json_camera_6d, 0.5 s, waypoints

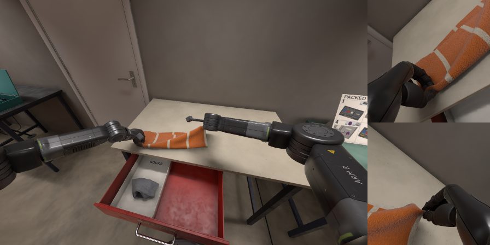R 138 25 739, 6 58 81, 22 -80 55, 0, tips 15 45 125, 22 56 127, 5 42 123, -12 47 122, -28 49 109. L -250 126 707, 0 77 63, -21 62 -76, 2, tips 18 -43 123, 22 -61 124, 8 -59 127, -12 -53 122, -28 -56 109. Base. Camera 712, 0 -78 -63
{"right": {"position": [0.138, 0.025, 0.739], "rotation": [-0.973, -0.147, 0.177, 0.222, -0.804, 0.552], "gripper": 0.000, "thumb": [0.015, 0.045, 0.125], "index": [0.022, 0.056, 0.127], "middle": [0.005, 0.042, 0.123], "ring": [-0.012, 0.047, 0.122], "little": [-0.028, 0.049, 0.109]}, "left": {"position": [-0.250, 0.126, 0.707], "rotation": [0.977, 0.131, -0.168, -0.214, 0.619, -0.756], "gripper": 0.002, "thumb": [0.018, -0.043, 0.123], "index": [0.022, -0.061, 0.124], "middle": [0.008, -0.059, 0.127], "ring": [-0.012, -0.053, 0.122], "little": [-0.028, -0.056, 0.109]}, "base": [0.000, 0.000, 0.000]}

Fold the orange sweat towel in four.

{"right": {"position": [0.125, -0.003, 0.777], "rotation": [-0.994, -0.068, 0.083, 0.103, -0.816, 0.569], "gripper": 0.000, "thumb": [0.021, 0.088, 0.098], "index": [0.019, 0.027, 0.113], "middle": [0.005, 0.036, 0.118], "ring": [-0.012, 0.047, 0.122], "little": [-0.028, 0.049, 0.109]}, "left": {"position": [-0.251, 0.130, 0.709], "rotation": [0.977, 0.131, -0.167, -0.212, 0.610, -0.763], "gripper": 0.000, "thumb": [0.021, -0.079, 0.101], "index": [0.020, -0.043, 0.117], "middle": [0.005, -0.042, 0.119], "ring": [-0.012, -0.053, 0.122], "little": [-0.028, -0.055, 0.109]}, "base": [0.000, 0.000, 0.000]}
